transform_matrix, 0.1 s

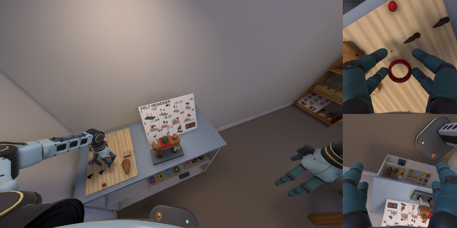R 302 -380 377, 0 1 -100, -71 71 1, 112, tips 19 -66 131, 19 66 131, -19 66 131, -19 -66 131. L 329 445 80, -25 0 -97, -2 100 1, 38, tips 19 27 131, 19 -27 131, -19 -28 131, -19 29 131. Base. Camera 130 12 799, 67 10 -73, 14 -99 0
right matrix: -0.708 -0.707 -0.002 0.302 -0.707 0.708 0.007 -0.380 -0.004 0.006 -1.000 0.377; gripper: 0.112; thumb: 0.019 -0.066 0.131; index: 0.019 0.066 0.131; middle: -0.019 0.066 0.131; ring: -0.019 -0.066 0.131
left matrix: -0.968 -0.020 -0.249 0.329 -0.021 1.000 0.003 0.445 0.248 0.009 -0.969 0.080; gripper: 0.038; thumb: 0.019 0.027 0.131; index: 0.019 -0.027 0.131; middle: -0.019 -0.028 0.131; ring: -0.019 0.029 0.131
base: 0.000 0.000 0.000

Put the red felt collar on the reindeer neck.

left matrix: -0.935 -0.251 -0.249 0.351 -0.242 0.968 -0.065 0.391 0.257 -0.001 -0.966 0.116; middle: -0.019 -0.026 0.131; ring: -0.019 0.026 0.130
